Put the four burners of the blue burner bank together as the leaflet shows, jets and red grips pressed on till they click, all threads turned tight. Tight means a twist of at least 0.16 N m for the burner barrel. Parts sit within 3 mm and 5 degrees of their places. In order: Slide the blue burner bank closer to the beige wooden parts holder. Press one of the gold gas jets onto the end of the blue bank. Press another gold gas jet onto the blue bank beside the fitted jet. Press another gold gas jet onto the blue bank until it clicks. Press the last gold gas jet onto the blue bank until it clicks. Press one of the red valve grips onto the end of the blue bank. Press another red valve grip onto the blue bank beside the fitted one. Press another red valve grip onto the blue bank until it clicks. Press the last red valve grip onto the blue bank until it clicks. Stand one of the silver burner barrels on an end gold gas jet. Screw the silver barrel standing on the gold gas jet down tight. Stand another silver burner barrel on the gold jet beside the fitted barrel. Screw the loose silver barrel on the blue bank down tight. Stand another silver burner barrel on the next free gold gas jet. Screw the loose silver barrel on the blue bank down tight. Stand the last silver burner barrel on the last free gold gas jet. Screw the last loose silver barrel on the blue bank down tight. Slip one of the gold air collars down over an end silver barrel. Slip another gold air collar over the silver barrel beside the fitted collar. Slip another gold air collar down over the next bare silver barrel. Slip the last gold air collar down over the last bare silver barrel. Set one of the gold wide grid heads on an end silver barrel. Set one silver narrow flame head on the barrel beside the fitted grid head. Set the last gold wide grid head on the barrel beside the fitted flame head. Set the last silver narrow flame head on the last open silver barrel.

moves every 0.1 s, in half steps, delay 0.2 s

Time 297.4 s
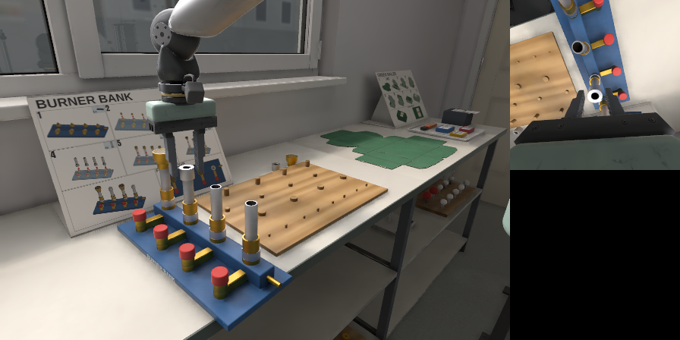C521 R470547383500600500415500447039e548453356

R544464579500496500500
R556488600500494500515
R560500609500496500500
R560502607500496500500
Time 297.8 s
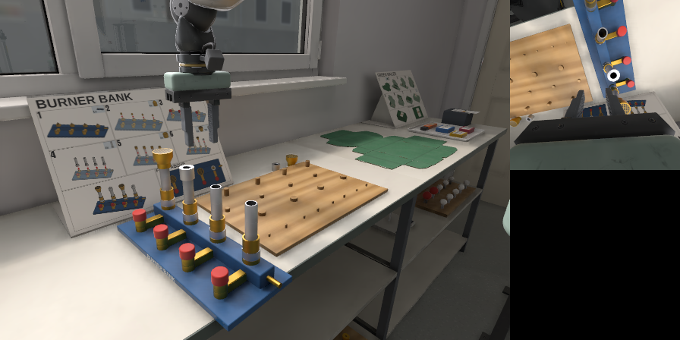C521 R479539399500600500417500444048e554446363

R560506607500496500500
R560508607500496500500
R560510607500494500500
R560512607500494500500
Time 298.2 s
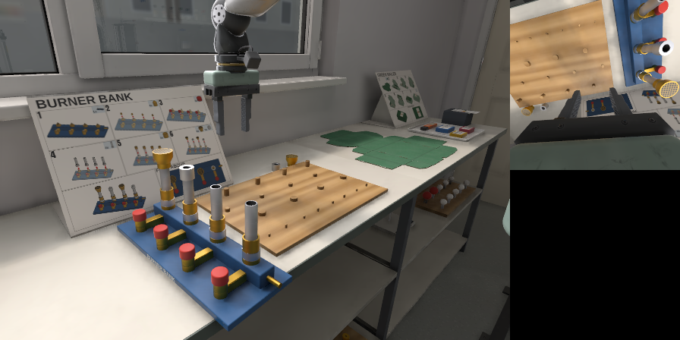C521 R492540423500600500419500442054e560445375

R559516605502496499500
R559518605502496499500
R559522605500496500500
R559526605500496500500
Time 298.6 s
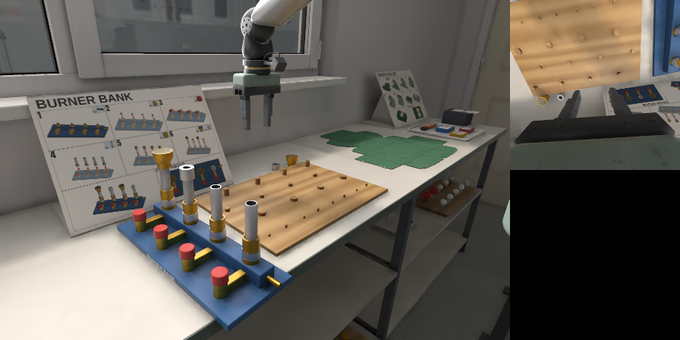C521 R505543447500600500421500438054e564448388

R558530603500494500500
R557536601
R556544600500496500500
R554552594502496499500
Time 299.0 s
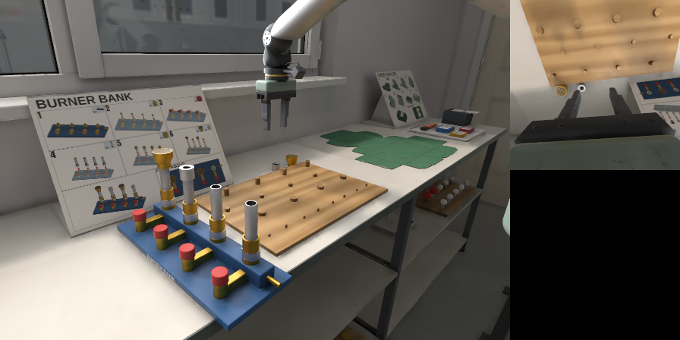C521 R518550470500600499423500436054e569458403

R548564588503496501500
R541574573501496502500
R528576551
R515564526
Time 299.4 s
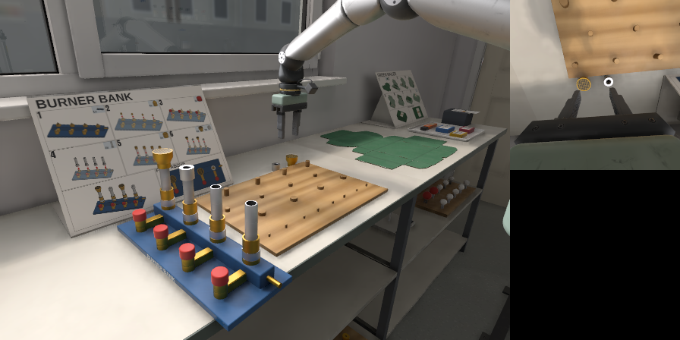C521 R529564489500600499426500433054e573475416

R505546511
R502528504
hold
hold
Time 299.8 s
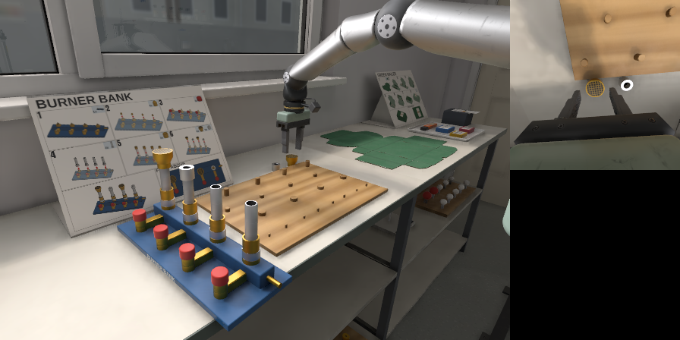C521 R532575493500600500426500433054e574484420

hold
hold
hold
R501510497
R501522497
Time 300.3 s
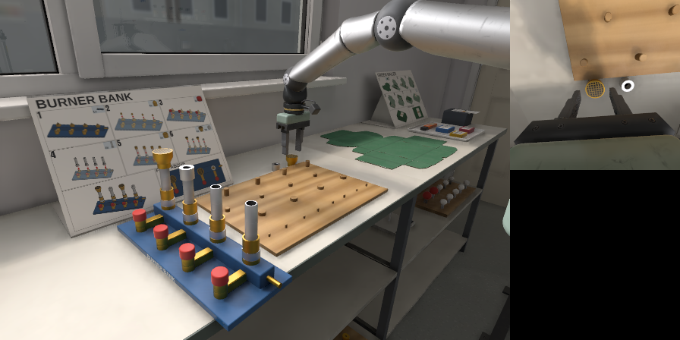C521 R531575493500600500426500433054e574484420

R501528497
R500528500
R500522500
R500516500
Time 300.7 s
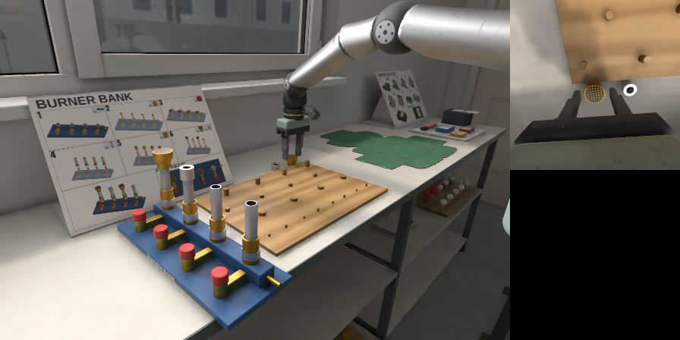C521 R532580492500600500426500433054e574487420

hold
hold
hold
hold
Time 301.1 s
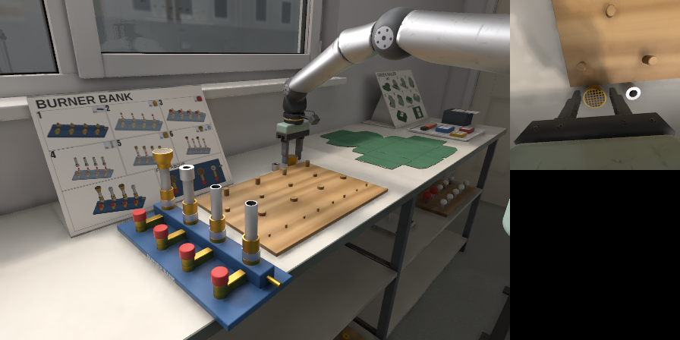C521 R532582492500600500426500433054e574488420

hold
R500500500500500500460
R500500500500500500460
R500500500500500500460
R500500500500500500490
R500490500500500500490
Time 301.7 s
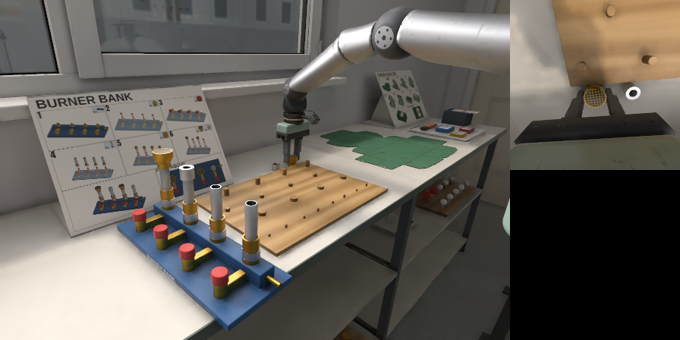C521 R532582492500600500426500433039e574488420

R499474498500500500490
R495448489
R490424469
R481412447
R471416425
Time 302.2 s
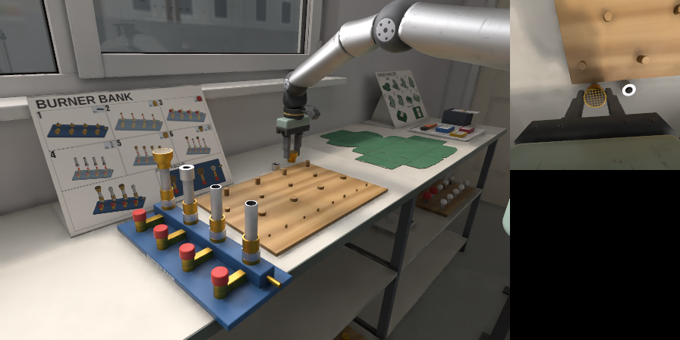C521 R531574490500600500426500433039e573478417

R465430408
R463442398
R462452396
R458458394
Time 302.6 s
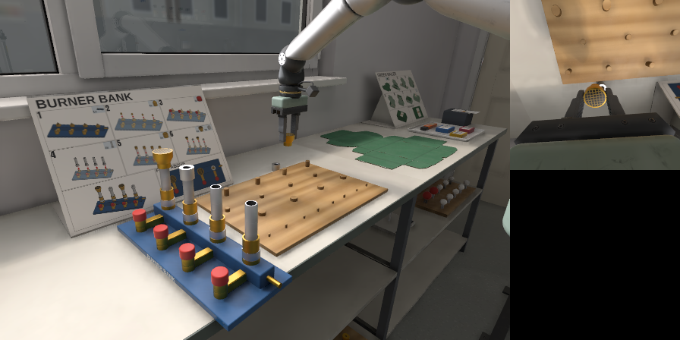C521 R524557473500600500426500433039e570457403

R457466392
R458472389
R458476389
R458478389
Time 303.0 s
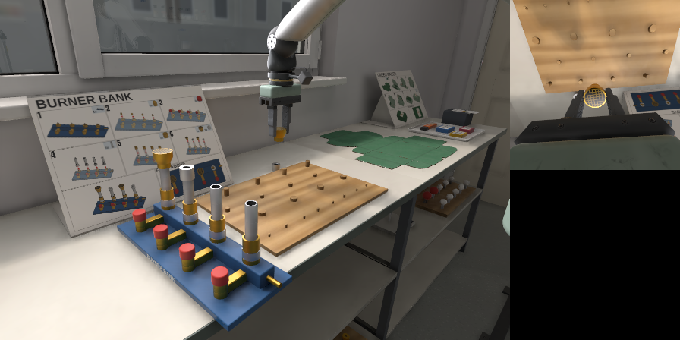C521 R515549449500600500426500433039e568444388

R458480389
R458484387
R457486386
R458490387
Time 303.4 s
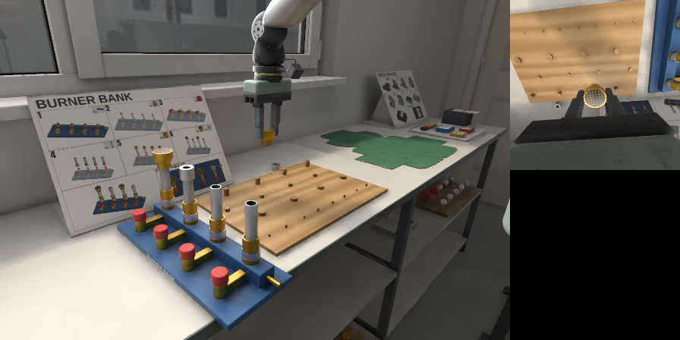C521 R506544424500600500426500433039e566437374

R458492387
R458494387
R457496386
R458500387
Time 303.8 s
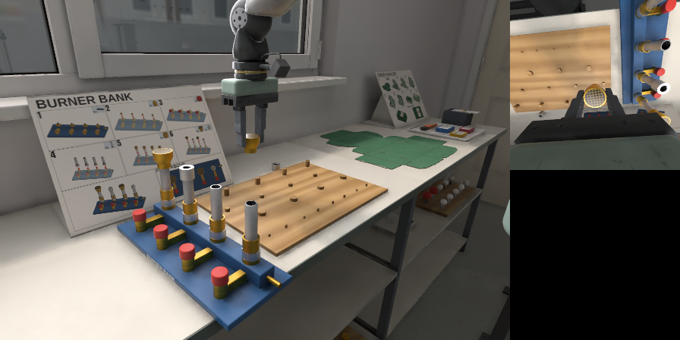C521 R496542398500600500426500433039e564435361

R460502397
R466504414
R478510440
R488514466
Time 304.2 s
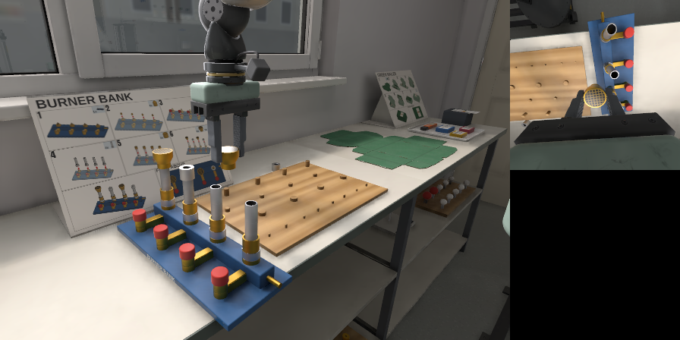C521 R487542374500600500426500433039e560437350

R494512487
R498504496
R500500500
hold
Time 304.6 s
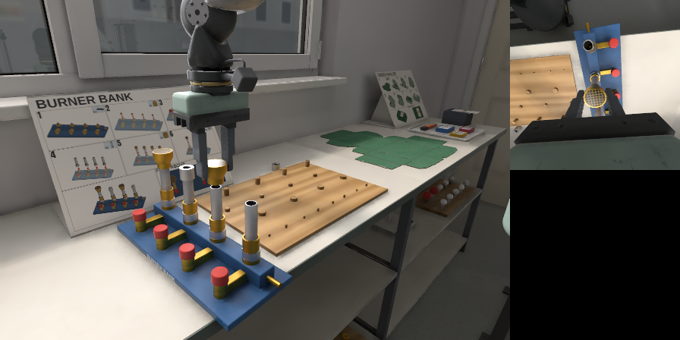C521 R485545368500600500426500433039e559438348

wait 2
R500502500
R501508502
R501512502
R500516500
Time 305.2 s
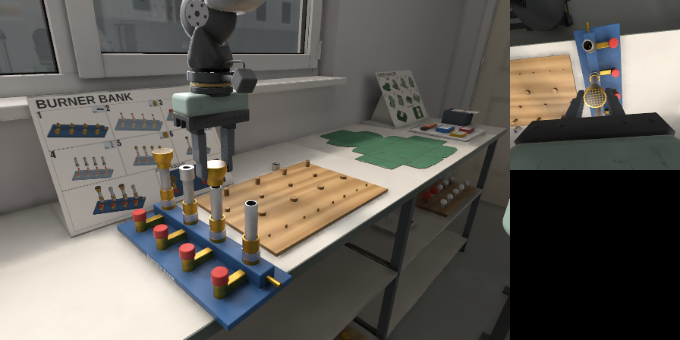C521 R485545368500600500426500433039e559438348

R500516500
R499514503
R500506500
R500502500
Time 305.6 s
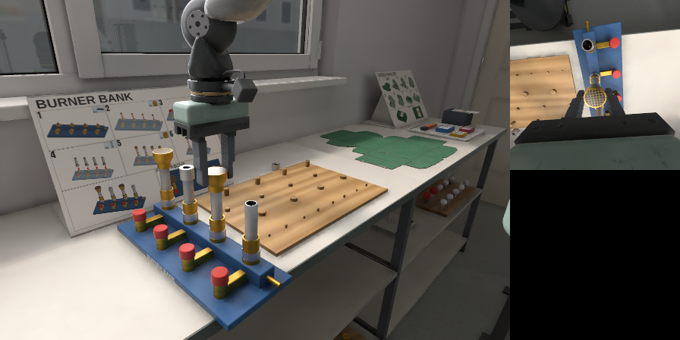C521 R485548368500600500426500433039e557440348

hold
hold
R500502500500500500513
hold
hold
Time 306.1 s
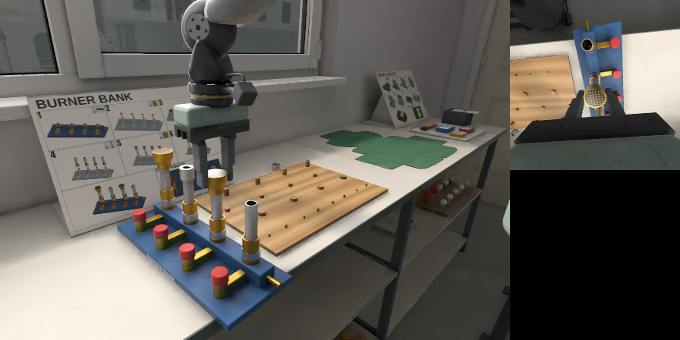C521 R485549368500600500426500433051e557440348

R500500500
R500492500
R500476500
R502454510
R506436526
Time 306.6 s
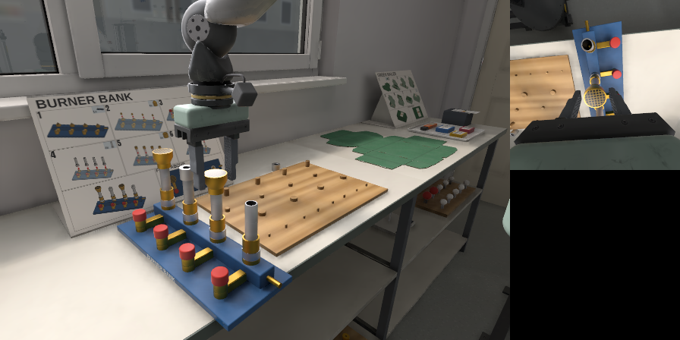C521 R485548368500600500426500433052e558439348

R515442555
R526470587
R532494609500500500489
R534502614
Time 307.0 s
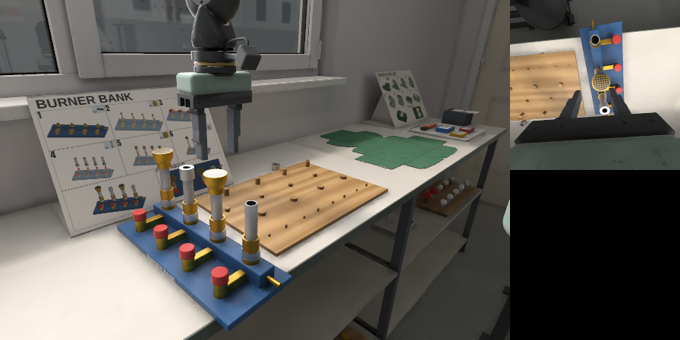C521 R487536377499600500426500433052e563434353

R534504614
R534508614
R534512614
R532514613
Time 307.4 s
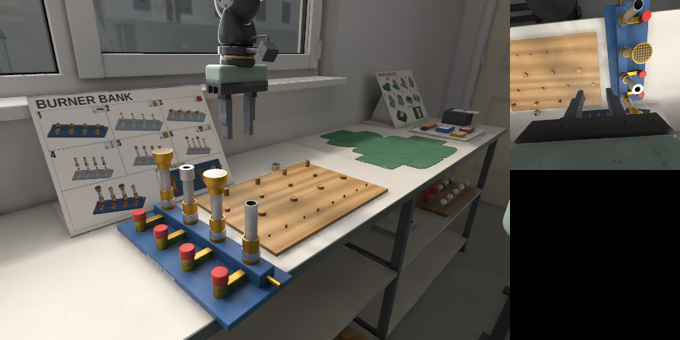C521 R495536402499600500426499433041e565435365

R532518613
R533520613
R533524613
R533528611
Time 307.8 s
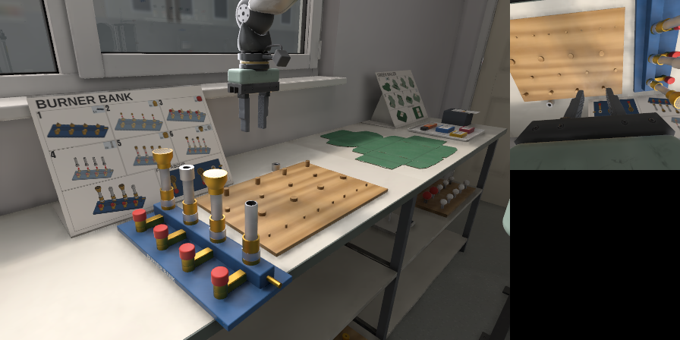C521 R502540428500600500426500433041e565441378

R532534609
R531540607
R530548605
R527558600
